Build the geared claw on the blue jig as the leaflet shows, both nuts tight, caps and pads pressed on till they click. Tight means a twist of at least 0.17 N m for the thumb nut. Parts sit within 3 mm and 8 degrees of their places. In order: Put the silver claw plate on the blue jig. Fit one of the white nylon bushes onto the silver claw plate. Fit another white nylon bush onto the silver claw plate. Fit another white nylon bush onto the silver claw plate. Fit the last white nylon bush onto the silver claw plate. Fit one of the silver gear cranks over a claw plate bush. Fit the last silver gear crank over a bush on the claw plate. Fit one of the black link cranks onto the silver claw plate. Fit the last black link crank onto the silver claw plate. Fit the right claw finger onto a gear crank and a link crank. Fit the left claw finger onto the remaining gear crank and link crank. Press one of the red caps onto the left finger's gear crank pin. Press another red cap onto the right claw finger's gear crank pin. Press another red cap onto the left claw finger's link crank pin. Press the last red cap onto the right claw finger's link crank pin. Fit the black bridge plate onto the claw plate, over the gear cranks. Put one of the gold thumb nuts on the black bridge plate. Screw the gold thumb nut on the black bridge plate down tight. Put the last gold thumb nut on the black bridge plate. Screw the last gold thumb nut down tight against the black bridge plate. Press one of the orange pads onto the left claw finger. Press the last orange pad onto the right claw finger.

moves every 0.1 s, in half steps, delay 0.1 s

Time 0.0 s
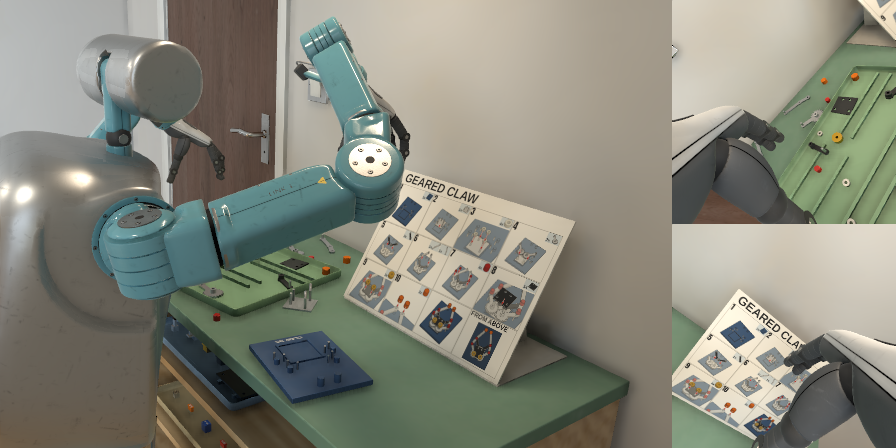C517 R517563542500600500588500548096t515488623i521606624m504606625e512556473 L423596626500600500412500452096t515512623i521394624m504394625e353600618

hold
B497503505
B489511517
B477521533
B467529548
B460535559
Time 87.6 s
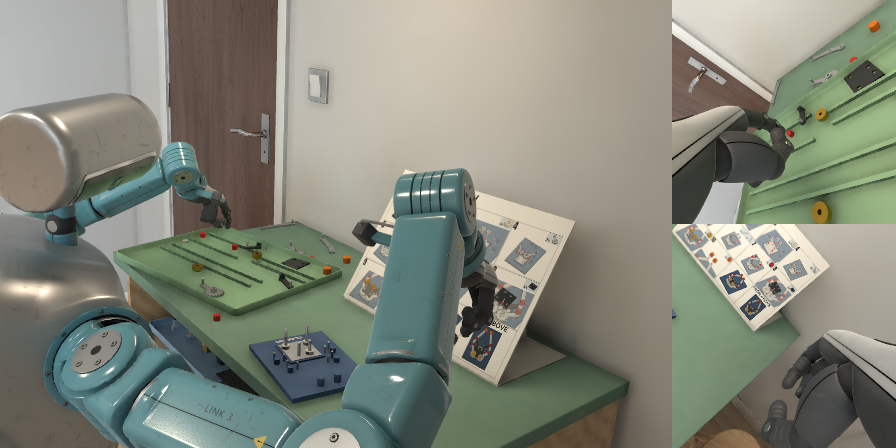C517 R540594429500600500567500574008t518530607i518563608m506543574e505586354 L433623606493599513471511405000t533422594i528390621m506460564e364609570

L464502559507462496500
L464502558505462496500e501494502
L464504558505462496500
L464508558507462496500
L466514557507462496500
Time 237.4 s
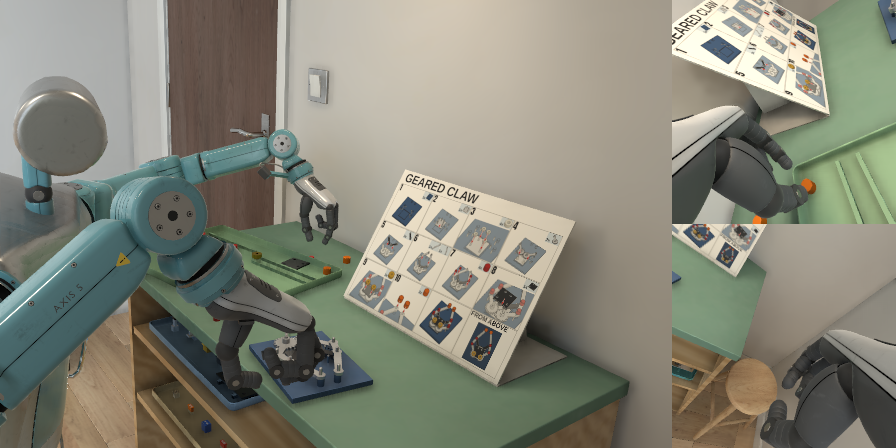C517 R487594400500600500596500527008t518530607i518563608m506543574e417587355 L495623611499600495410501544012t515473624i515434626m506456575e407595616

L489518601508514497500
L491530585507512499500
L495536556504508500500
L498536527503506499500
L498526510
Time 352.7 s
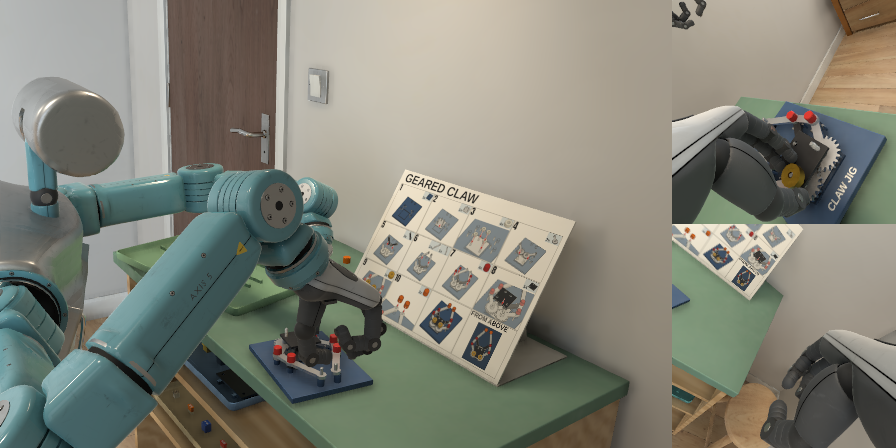C517 R504594414500600500590500544008t518530607i518563608m506543574e444586357 L493632517500600501478499597029t515476624i524431626m506431625e434590583

L498498499497412498500
L498500499498416499500
L498500499497416501500
L499500497497414501500e510482480
L501500498500410500500
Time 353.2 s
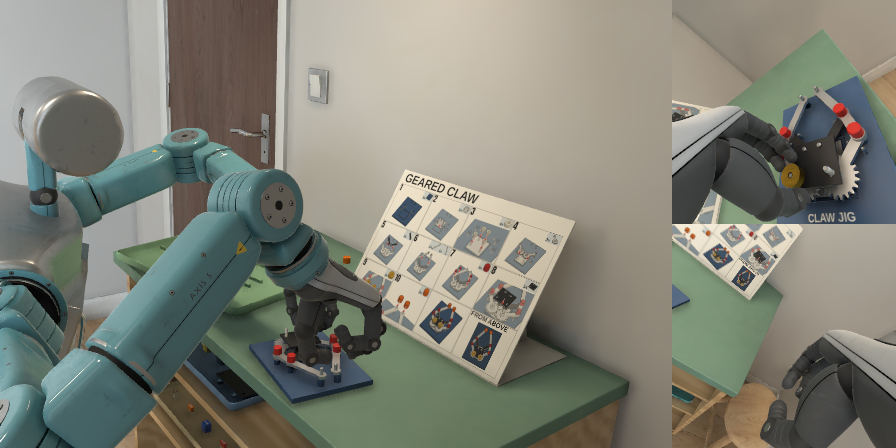C517 R504594414500600500590500544008t518530607i518563608m506543574e444586357 L493632517500600501418500558029t515476624i524431626m506431625e428574586

L501500498500400500500
L501498498500390500500
L501498498501386498500e546480408
L500500500503386499500
L500502500502386501500e539496401
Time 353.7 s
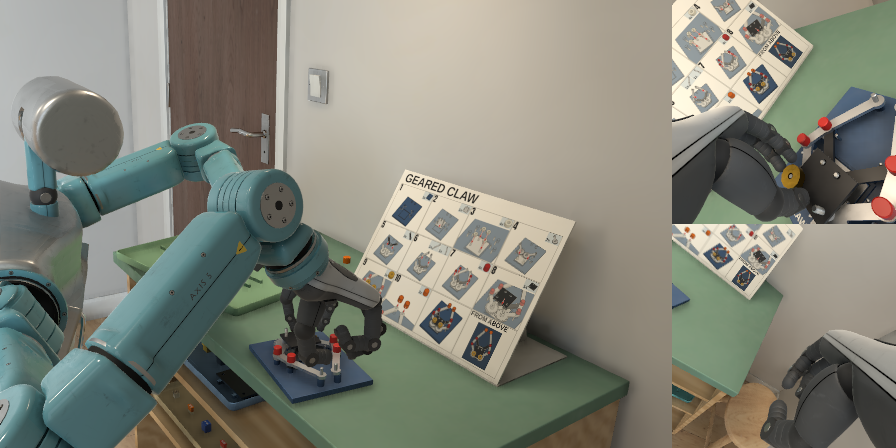C517 R504594414500600500590500544008t518530607i518563608m506543574e444586357 L493632516500600500407500464029t515476624i524431626m506431625e436570572

L498500499500386500500
L499500497500386500500e535536411
L499504497501400503500
L498504499501442503500
L496500500502480501500
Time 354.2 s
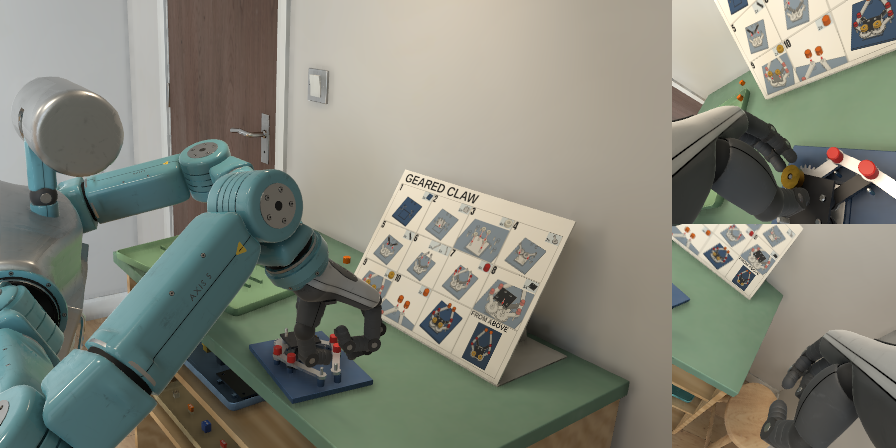C517 R504595414500600500590500544008t518530607i518563608m506543574e444587357 L493632516500600500480500402029t515476624i524431626m506431625e445575549

L497500501
hold
hold
hold
Lt500497500i500505499m500503500
Lt500496500i500506499m500504500
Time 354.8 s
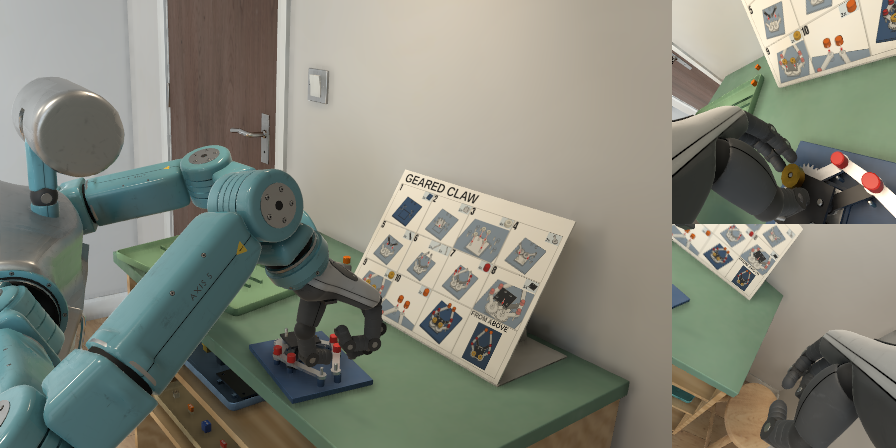C517 R504594414500600500590500544008t518530607i518563608m506543574e444586357 L492632516500600501488501401029t515476624i524431626m506431625e446576547

Lt500496500i500506500m500504500
Lt500496500i500504500m500504500
Lt500496500i500499500m500504500
Lm500505500
L500500500500504500500t500499500i499502500m500501500
L500502500500512500500t500491498i499507499m500504498
